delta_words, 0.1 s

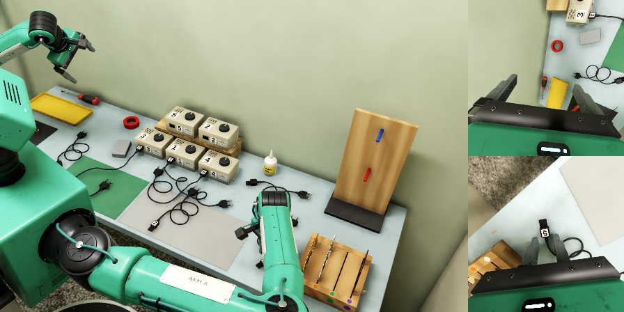R 120 1033 727, 0 100 -1, -61 1 79, 29. L -478 737 1244, 21 84 49, -41 53 -74, 110. Base. Camera 1069, 2 67 74, 100 -2 0

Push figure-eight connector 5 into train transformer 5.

R down 18 tipaway 0 L right 0 B500500500
